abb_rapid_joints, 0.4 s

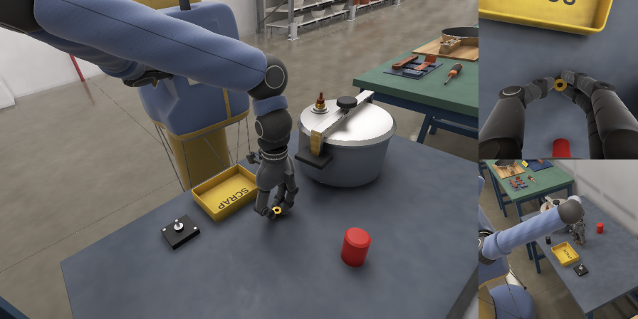R joints 123 25 -127 112 -59 19 71, 710 -110 783, -1 0 -100, -20 98 0, 11, tips 0 -17 176, 15 14 177, -15 18 178. Torso joints 465. Base. Camera 1106 -405 1322, -72 37 -59, 52 85 -10
MoveAbsJ [122.7,25.5,-127.3,111.9,-59.4,19.4,70.6], vmax, fine, tool0;
g_MoveTo 10.8;
Set_thumb [0.0,-17.3,176.0];
Set_index [15.2,14.4,177.2];
Set_middle [-15.2,17.6,177.9];
Set_torso [464.9];
Set_base [0.0,0.0,0.0];

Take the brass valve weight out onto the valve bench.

MoveAbsJ [122.6,25.4,-127.3,111.9,-59.4,19.4,70.6], vmax, fine, tool0;
g_MoveTo 14.4;
Set_thumb [0.0,-19.9,176.4];
Set_index [15.2,16.7,177.6];
Set_middle [-15.2,19.8,177.9];
